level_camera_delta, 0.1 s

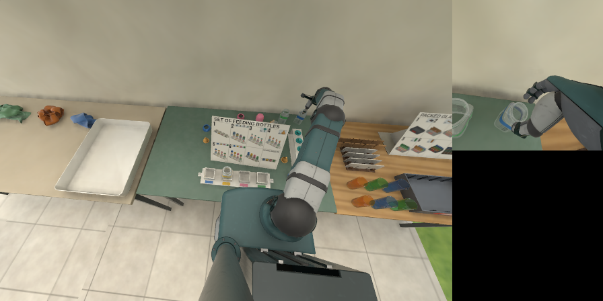R 537 769 720, -11 99 0, 59 7 80, 55, tips 15 12 124, 24 82 125, 7 82 125. Base. Camera 904, 0 88 47, 100 0 0

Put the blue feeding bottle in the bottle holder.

R499501501495484492501t500500500i500500500m500500500
